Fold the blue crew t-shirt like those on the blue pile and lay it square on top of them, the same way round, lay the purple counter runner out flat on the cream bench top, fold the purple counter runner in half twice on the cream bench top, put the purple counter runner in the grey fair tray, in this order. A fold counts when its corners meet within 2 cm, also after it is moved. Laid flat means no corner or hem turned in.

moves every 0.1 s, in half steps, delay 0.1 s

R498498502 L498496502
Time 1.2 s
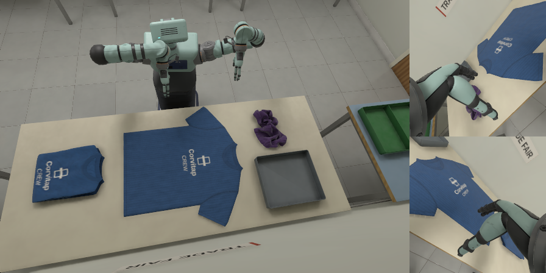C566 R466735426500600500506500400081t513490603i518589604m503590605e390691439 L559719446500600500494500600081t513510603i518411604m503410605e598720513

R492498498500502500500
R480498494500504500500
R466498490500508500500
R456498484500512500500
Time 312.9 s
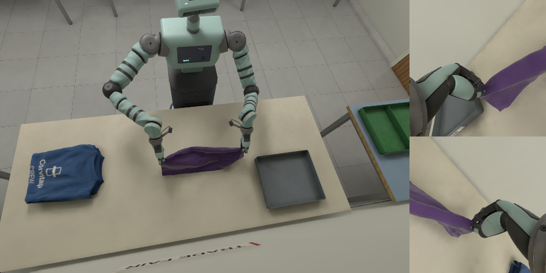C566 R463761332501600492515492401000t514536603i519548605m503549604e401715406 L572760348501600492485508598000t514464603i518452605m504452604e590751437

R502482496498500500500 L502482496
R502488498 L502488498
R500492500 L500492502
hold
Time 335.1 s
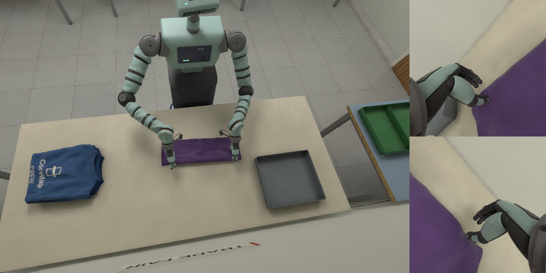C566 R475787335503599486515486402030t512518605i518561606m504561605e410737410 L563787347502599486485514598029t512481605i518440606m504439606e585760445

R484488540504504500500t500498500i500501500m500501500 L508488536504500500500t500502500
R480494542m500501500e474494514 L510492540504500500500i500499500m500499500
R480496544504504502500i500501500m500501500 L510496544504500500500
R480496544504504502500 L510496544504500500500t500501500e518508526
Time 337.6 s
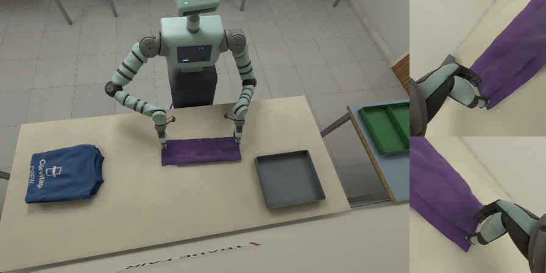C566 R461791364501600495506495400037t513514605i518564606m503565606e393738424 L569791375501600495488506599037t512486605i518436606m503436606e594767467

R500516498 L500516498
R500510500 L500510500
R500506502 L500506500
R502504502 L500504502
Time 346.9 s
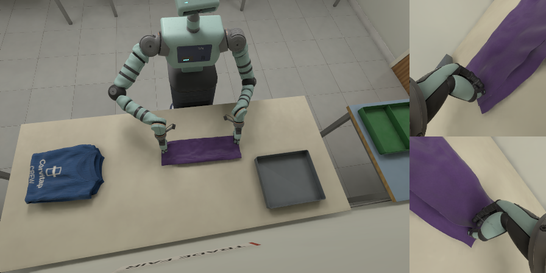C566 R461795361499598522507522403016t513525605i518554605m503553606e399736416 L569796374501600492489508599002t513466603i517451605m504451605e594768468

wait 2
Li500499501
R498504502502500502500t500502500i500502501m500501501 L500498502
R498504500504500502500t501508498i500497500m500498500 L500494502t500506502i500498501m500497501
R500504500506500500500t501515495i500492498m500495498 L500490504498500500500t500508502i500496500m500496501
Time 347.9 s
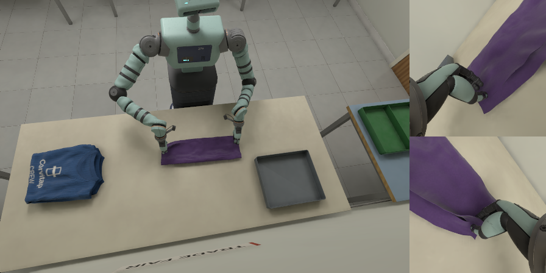C566 R461796360499596527507527404000t513536602i517548604m503548604e401735415 L569794375501600491489509599017t513475604i517446605m503446605e594768469

R500500500506500500500i500491497m500496499 L500498508t500504500m500497500
R500500500t501513494m501495498 L500498508498500500500t500504500i500496500m500496500
R500498500500500500500 L500498508t500504500i500496500m500496500
R500496500496500500500t501514494i500491496 L498498508t500504500i500496500m500496500
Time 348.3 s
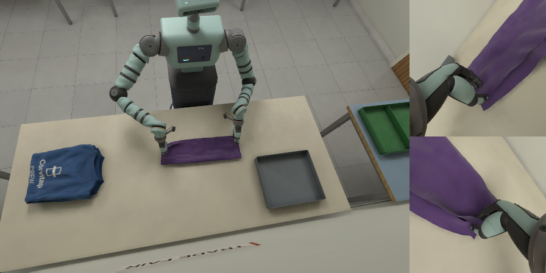C566 R461796360499595530507530405000t514536602i517548604m504548604e401735414 L569794376501599490489510599025t513480604i517442605m503441605e594769471

R500496500494500500500 L498496508t500504500i500497500m500497500
R500496500t501514494i499490496m500495498 L500498506m500498500
R500494500496500500500 L500502504498500500500
R500494500494500500500 L500504504
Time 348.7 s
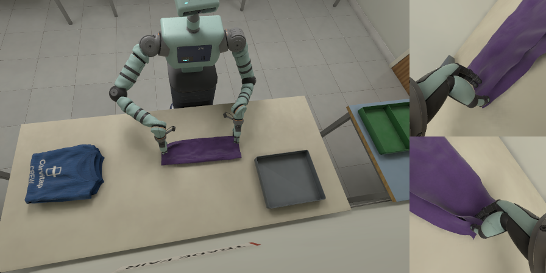C566 R461795360499596527507527404000t514536602i517549604m504549604e401735415 L569794378501599490489510599033t513484604i517438605m503438605e594769472

R500494502494500500500m500494498 L500504502
L500504502
L500504502
Rt502514494
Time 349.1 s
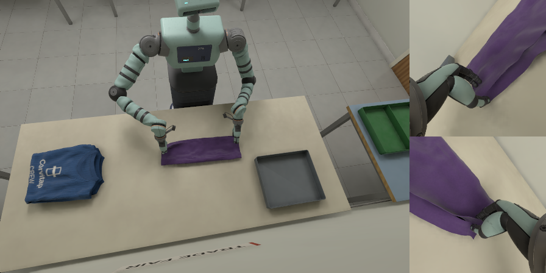C566 R461795359499597524507524403000t513536602i517549604m504548605e400735415 L569795378501599489489511599033t512484604i517438605m503438605e594769473

R500498500
L502504500
Rt502515493i500489496
Rm500494497
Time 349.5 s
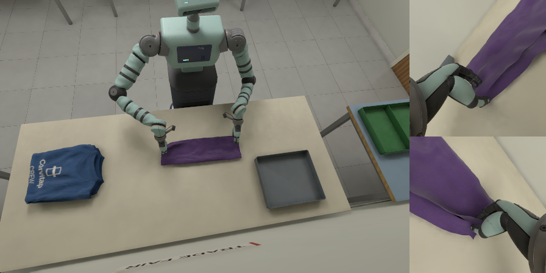C566 R461795359499597524507524403000t513536602i517549604m504548605e400735415 L569795378501599489489511599033t512484604i517438605m503438605e594769473

hold
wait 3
R502498502504500500500t501514494 L500506502502500500500t501500501
R500498502508500500500t501513494i500490496m501494498 L500506500506500500500
R500496502508500500500t501509497i500493498m500496499 L502506500506500500500e506496488
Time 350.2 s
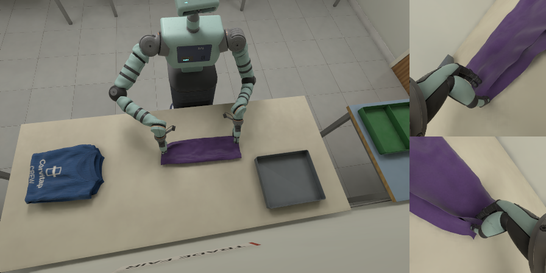C566 R461795360499596527507527404000t514536602i517548604m503548604e401735415 L569796378501600492489508599033t512483605i517438605m503438605e594769471

R502496502508500500500t499500500i500498500m500499500 L502506500504500500500t501499500i500501500m500501500
Rt499493502i500501501m500502501 L502506500
Rt499493502i500502501 L502506498498500500500t500498500i500502500m500502500
Rt499493501m500502500 L502506498496500500500t501492499i500505499m500502499
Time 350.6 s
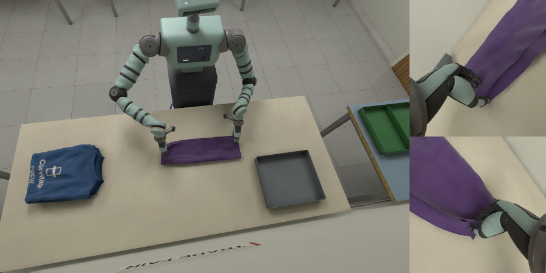C566 R461795360499595531507531405005t513531604i518549605m503549606e401734414 L569796377501600494490506599033t513484605i517439605m503439605e595768470

R500498500t500497501i500501500 L502506498494500500500t501483497i500509498m500505499
Rt500499500 L502506496494500500500t502476494i500513497m500507498
L502506496t502481494i500511497m500507498
R500496502502500502500 L500502498496500500500t501488496i500509498m500506499
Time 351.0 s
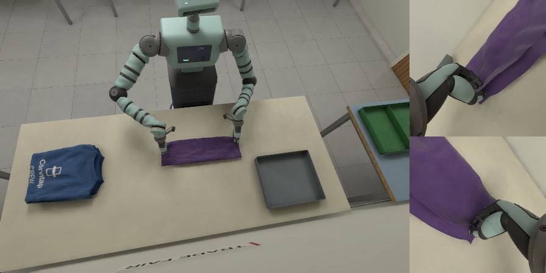C566 R461795360499595531507531405009t513528605i518550605m503550605e401735414 L569796376501600491490509599008t514467601i517449603m503444604e595768471

R500494502506500502500 L500502500494500500500t500494498i500505499
R502492502506500500500 Lt500496499
R502492500506500500500 L500502500496500500500t500496499m500503500
R500494500506500500500 L500504498496500500500t500497500
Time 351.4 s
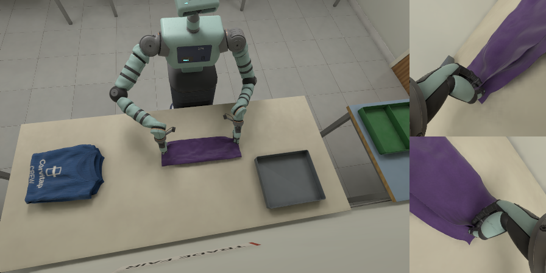C566 R461794360498594535507535407009t513528605i518550605m503550605e402734412 L569796376501599487490513599003t514465601i518451603m503448604e595768471

R500494500506500500500 L500504498t500498500i500503500m500502500
L500504500498500498500t500500501i500502500m500501500
Lt500502501i500500501
L500502502500500500500t499503502m500500501
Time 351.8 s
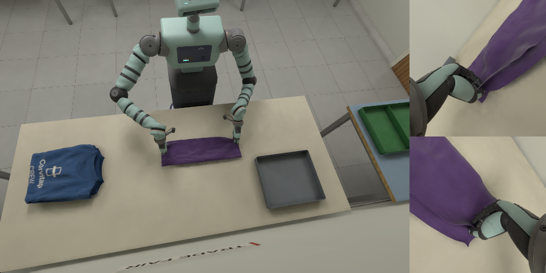C566 R461793360498593537507537408009t513528605i518550605m503550605e403733412 L569796375502599486490515598003t514465602i518451604m503449604e595769472

Lt499504502i500499501
Lt499505502
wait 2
Rt500503499i500498499m500499500 L502500500512500502500
R500498500t501509497i500494498m500498499 L502498498524500502500t499506502i500499500
R500498498t501515495i500490497m500495498 L500498496528500502500t499507502m500499501
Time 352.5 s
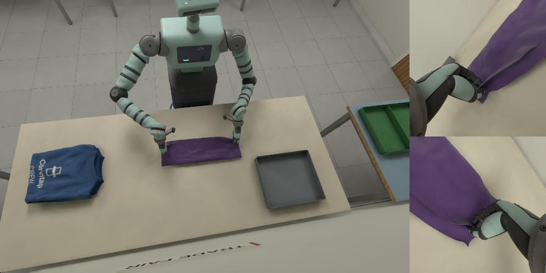C566 R461794360498593537507537407007t513530604i518549605m503550605e403733412 L569796375501600491490509599005t513467603i518450605m503449605e594768468

R502498498t502519492i499488495m500494497 L502496496528500502500t500505501
R502498500 L502494498528500504500i500499501m500499501
R500498500 L500494498528500504500
R500498500m501496499 L500494498524500502500i500499501
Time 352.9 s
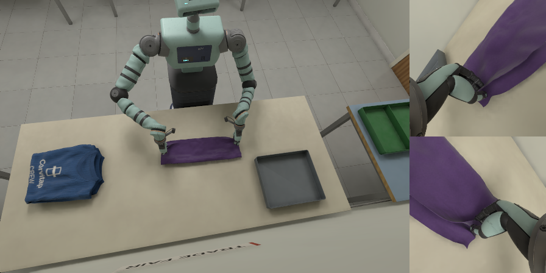C566 R461794359498593537507537408000t513536602i517546604m503546603e403733412 L569796374499599513490487599011t513472604i518449605m503449605e592765459

L500494498518500502500
Ri500489495 L500496498516500502500
L500496500516500500500
L500494500516500500500
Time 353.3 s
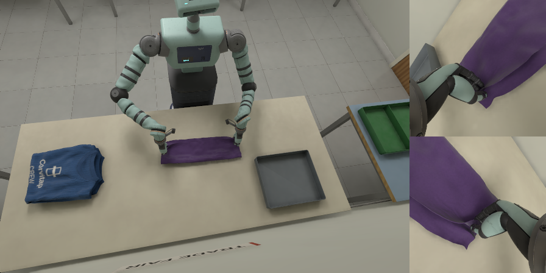C566 R461794359498593537507537408000t514536602i517546604m504545603e403733412 L569795374497596527490473596011t513473604i518449606m503449605e591763453

L500494500516500502500m500501500
Rt501515493 Li500500499
hold
hold
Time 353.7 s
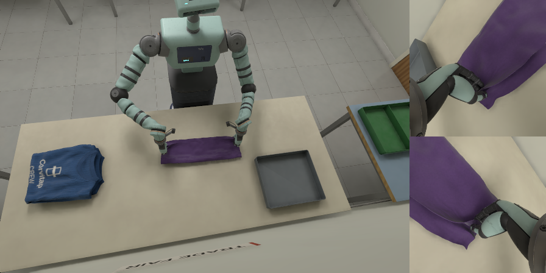C566 R461794359498593537507537408000t514536602i518546604m504545604e403733412 L569795374496594535491465593011t513473604i518449605m503449605e590761450

Ri499488495
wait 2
L500498500i500499500
Rm500497498 Lt501492498i500504499m500503499
L502496500t501484495i499509497m500506498
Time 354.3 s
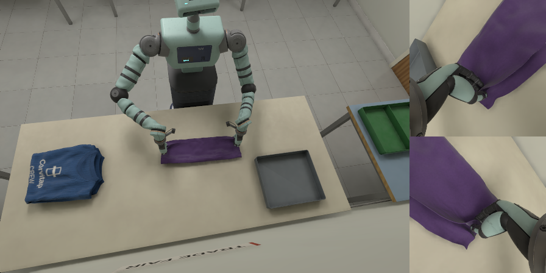C566 R461794359498593537507537408000t514536602i517546604m504545604e403733412 L569795374497594535490465593011t513473604i518449605m503450605e590761450

L502496498t502480492i499512495m500507497
Rm500497499 Li500510496m500506497
L500498500i500509497
L500498500
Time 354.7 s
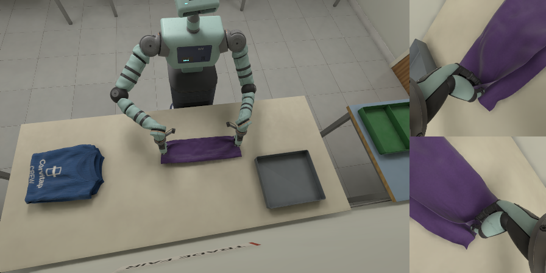C566 R461794359498593537507537408000t514536602i517546604m504545603e403733412 L569795373496594535490465593000t514463602i518454603m503454603e590761449

L500498500
Lt501487494i499510496m501505498
hold
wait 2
Lm500505498
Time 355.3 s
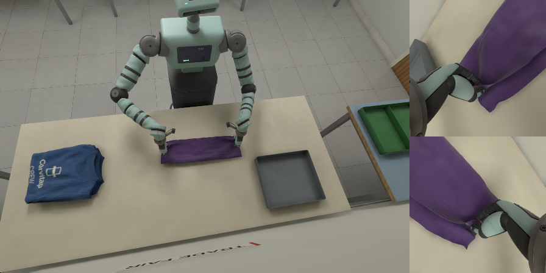C566 R461794359498593537507537408000t513536602i517546604m504545603e403733412 L569795373497594535490465593000t513463602i517454604m503455604e589761449

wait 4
L500496502
hold
hold
R500492500498500500500 L502492502
R500488496496500500500 L502486500498498500500
R502482494494498500500 L500480498494498498500
R502478494492496500500 L502478498492498498500
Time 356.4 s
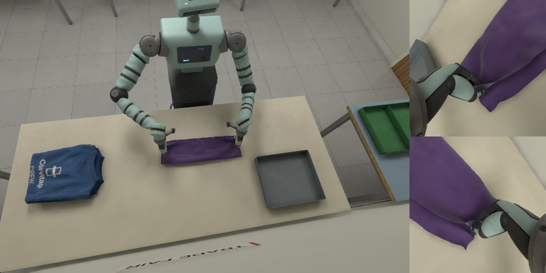C566 R461793358498593536507536407000t514536602i517546604m504545603e403733412 L570793372496594534490466593000t513463602i517454604m503455604e590761449

R502474492490496498500 L502474496492498500500
R502470490488496498500 L502468496490498500500
R502464488488494500500 L502464494488496498500
R500460486486494498500 L502460494488496498500
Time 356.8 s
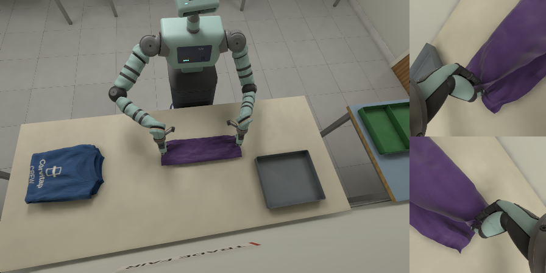C566 R462788356498596529510529405000t513536602i517546604m504545604e402731412 L570788371497596528488472595000t513463602i517454604m503455604e591760449

R500458488484494498500 L502454492486496498500t502486494
R502456488484494498500 L502452492484496498500
R502452488486496498500 L502452494486498498500i500510496
R500452490488498498500 L502450494488500498500
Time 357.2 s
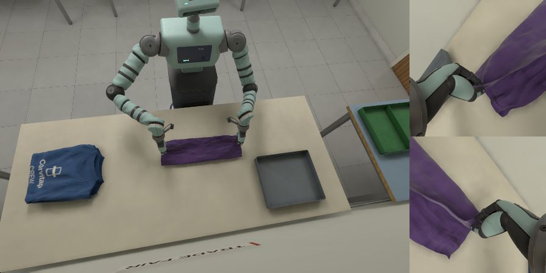C566 R462778351498599517515517403000t513536602i517546604m504545604e399727412 L570778369498599516485484597000t513463602i517454604m503455604e592759448

R500452492488500500500 L504450494490500500500i500511496
R500450494488500500500 L502450496490500500500m500505498
R500448496490500498500e492474496 L502450496488500498500
R500448500490500498500 L502450498488500498500t501485493
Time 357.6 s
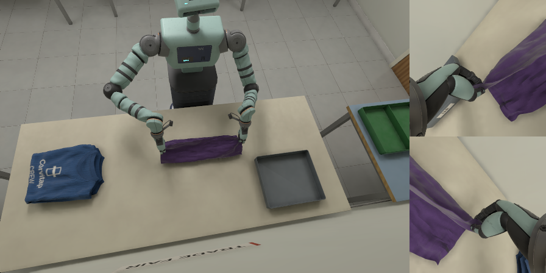C566 R462768349499600508516508402000t513536602i517546604m504545604e397722412 L571767367499600508485492598000t514463602i518455604m503455604e593757446

R500450502488500498500 L502450500490500498500m501506497
R500450502488502498500 L502450502490500498500i498511495
R500450504490500498500 L500450504488500498500
R498450506490500498500 L500450506488500498500
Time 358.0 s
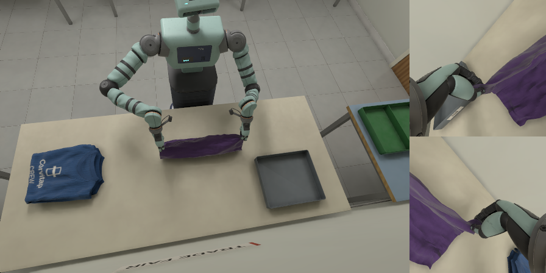C566 R462757349501600499515499401000t513536602i517546604m504545604e394718412 L571757366500600500485500599000t513463602i517455604m504456604e594755444

R498450510490500498500 L500450508490500500500
R498450512492500500500 L500452510492500500500
R500450512494500500500 L500452514494500498500
R498452514494500500500 L500452514494500498500
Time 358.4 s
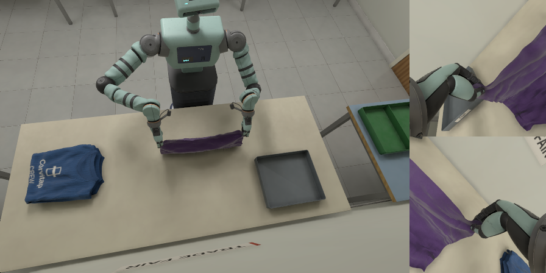C566 R461747350501600493515492401000t513536602i517546604m504545604e392713413 L571747367501600492485508599000t513463602i517455604m504456604e595753442

R498452516494500498500 L500452516494500500500
R498452516494500498500 L498452518494500500500
R498452518494500500500 L498452518494500498500
R498452518494500500500 L498452518494500498500
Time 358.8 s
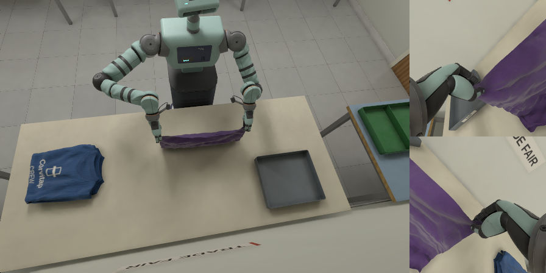C566 R461738352502599488515488402000t513536602i517546604m504545604e390709414 L571738370502599488485512598000t513463602i517455604m504456604e595750440

R498452518494500498500 L498452518494500500500
R498452518494500498500 L498452520494500500500e518470490
R498454520496500500500 L498452520494500498500e536456492
R498452520496500500500 L500454520e546446494
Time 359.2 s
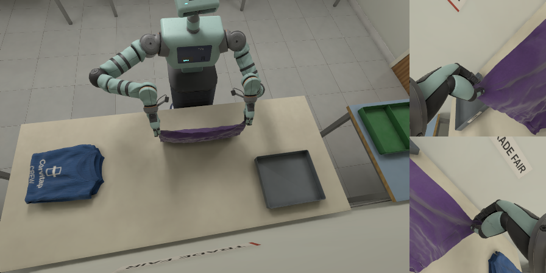C566 R460727356503599483515483403000t513536602i517546604m504545604e388702416 L570726374503598483485517597000t513463602i517455604m504456604e601742437

R500454516496500500500 L498456518498500500500e546440496
R498458514 L498456514e544440500
R498464514498500500500 L500462514498500502500e536446502
R498468512 L500466514e526458502
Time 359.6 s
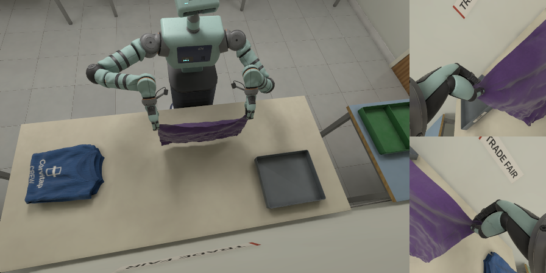C566 R460719359503598481515481403000t513536602i517546604m504545604e387698417 L570719376504598481485519597000t513463602i517455604m504456604e608732437

R498472510498500500500 L498472512498500500500e516468500
R500474510 L498476508e514472502
R500480508 L500480506e512474502
R500486506 L500484506498500500500e512480504
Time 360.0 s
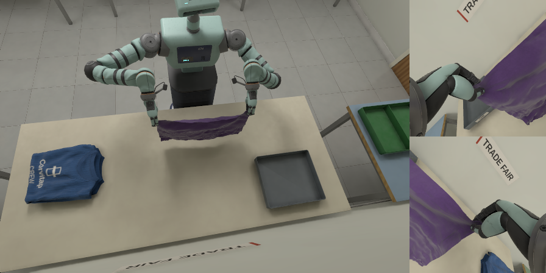C566 R460712361503598480515479403000t513536602i517546604m504545604e387694418 L570712378504598480485521597000t513463602i517455604m504456604e614721438

R500492504
L500494504
R500496502
hold
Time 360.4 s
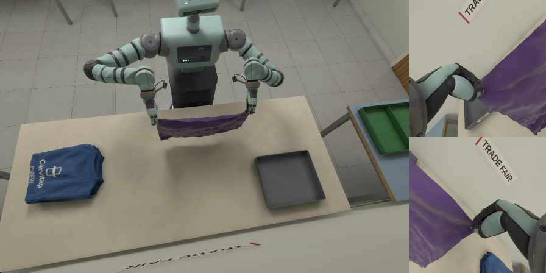C566 R460712361503598480515480403000t513536602i517546604m504545604e387694418 L570711379504598479485521597000t513463602i517455604m504456604e615720438

hold
hold
hold
hold
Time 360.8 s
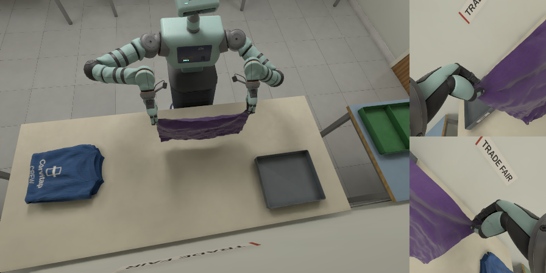C566 R460711361503598480515480403000t513536602i517546604m504545604e387694418 L570711379504598479485521597000t513463602i517455604m504456604e615720438

hold
hold
R500496504498500500500
hold
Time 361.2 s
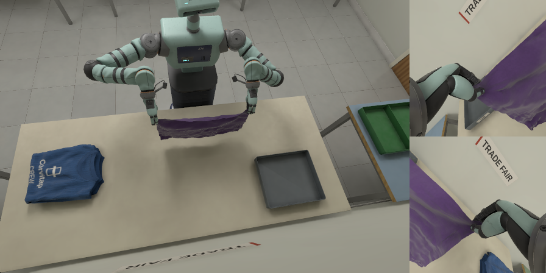C566 R460711361503598480515480403000t513536602i517546604m504545604e387694418 L570711379504598479485521597000t513463602i517455604m504456604e615720438

hold
R500498502
hold
hold
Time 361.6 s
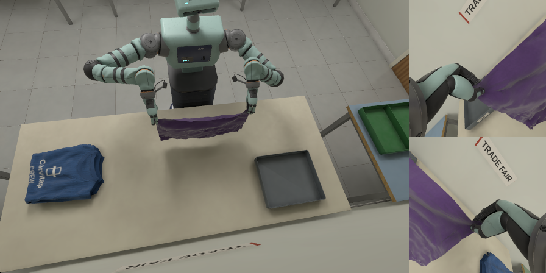C566 R460712362503598479515479403000t513536602i517546604m504545604e387694418 L570711379504598479485521597000t513463602i517455604m504456604e615720438

hold
hold
hold
hold
